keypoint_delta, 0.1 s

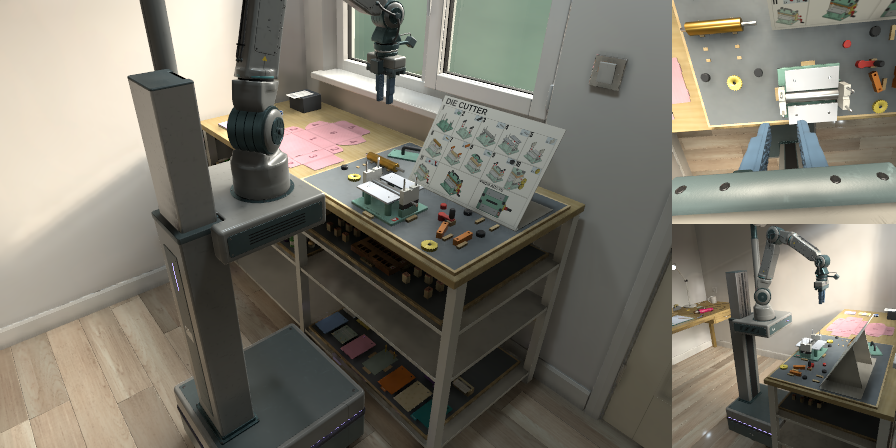R 134 409 1360, 0 100 0, 62 0 -78, 28. Base. Camera 738, -1 52 85, 100 2 0

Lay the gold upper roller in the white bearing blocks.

R501501500 B512500493
